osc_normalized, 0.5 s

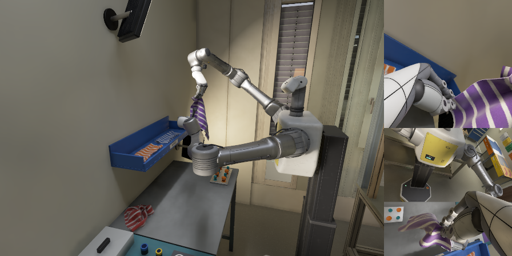R 606 -99 653, 30 -14 -94, -73 60 -32, 0, tips 17 43 135, 27 54 136, 6 54 136, -11 51 131. L 653 -55 511, -11 -98 -19, -99 11 2, 0, tips 17 -41 135, 24 -53 135, 7 -53 137, -11 -51 132. Base. Camera 216 1178 831, 31 -91 -28, -95 -32 -1

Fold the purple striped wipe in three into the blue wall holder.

[0.005, -0.058, 0.001, 0.186, 0.100, -0.281, 0.99, 0.000, 0.000, 0.000, 0.000, 0.000, 0.000, 0.000, 0.000, 0.000, 0.000, 0.000, 0.000, -0.005, 0.136, 0.119, 0.270, -0.077, 0.258, 1.00, 0.000, 0.000, 0.000, 0.000, 0.000, 0.000, 0.000, 0.000, 0.000, 0.000, 0.000, 0.000, 0.000, 0.000, 0.000]
